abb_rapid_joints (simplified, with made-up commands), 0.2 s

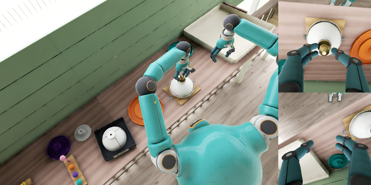R joints 120 70 -79 83 114 -106 -47, 477 -256 1203, 1 0 -100, 0 100 0, 59, tips 0 -39 146, 12 38 147, -12 37 147. L joints 136 32 -105 73 -46 82 172, 473 -21 1130, 0 0 -100, -42 91 0, 34, tips 0 26 146, 12 -25 147, -12 -25 147. Torso joints 475. Base. Camera -166 259 2051, 56 0 -83, -24 -96 -16
T_ROB_R: MoveAbsJ [120.2,70.0,-79.5,83.5,114.3,-106.3,-47.2], v10, fine, tool0;
T_ROB_R: g_MoveTo 59.1;
T_ROB_R: Set_thumb [0.0,-38.7,145.8];
T_ROB_R: Set_index [11.5,37.6,146.6];
T_ROB_R: Set_middle [-11.5,37.4,146.8];
T_ROB_L: MoveAbsJ [136.2,32.0,-105.5,72.8,-46.1,81.7,172.4], v10, fine, tool0;
T_ROB_L: g_MoveTo 33.7;
T_ROB_L: Set_thumb [0.0,26.2,145.8];
T_ROB_L: Set_index [11.5,-24.6,146.7];
T_ROB_L: Set_middle [-11.5,-24.5,146.7];
Set_torso [474.6];
Set_base [0.0,0.0,0.0];

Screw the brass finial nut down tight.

T_ROB_R: g_MoveTo 59.5;
T_ROB_R: Set_thumb [0.0,-38.9,145.8];
T_ROB_R: Set_index [11.5,37.4,146.6];
T_ROB_R: Set_middle [-11.5,37.8,146.8];
T_ROB_L: MoveAbsJ [136.2,32.1,-105.4,72.8,-46.1,81.7,172.2], v10, fine, tool0;
T_ROB_L: g_MoveTo 27.6;
T_ROB_L: Set_thumb [0.0,21.2,145.8];
T_ROB_L: Set_index [11.5,-19.6,146.7];
T_ROB_L: Set_middle [-11.5,-20.5,146.7];
